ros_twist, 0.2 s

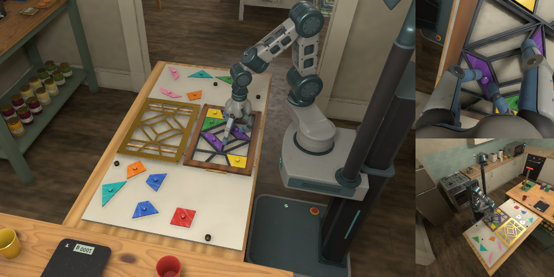R 368 -40 892, 0 0 -100, 94 -33 0, 22, tips 0 -21 157, 101 0 154, 0 21 157, -99 0 155. Base. Camera 242 1056 1894, 16 -70 -70, -98 -22 0

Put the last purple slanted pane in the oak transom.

twist: {linear: {x: 0.000, y: 0.001, z: 0.042}, angular: {x: 0.00, y: 0.00, z: 0.00}}
gripper: {position: 0.027}
thumb: {thumb_x: 0.000, thumb_y: 0.000, thumb_z: 0.000}
index: {index_x: 0.000, index_y: 0.000, index_z: 0.000}
middle: {middle_x: 0.000, middle_y: 0.000, middle_z: 0.000}
ring: {ring_x: 0.000, ring_y: 0.000, ring_z: 0.000}
cmd_vel: {linear: {x: 0.000, y: 0.000}, angular: {z: 0.00}}
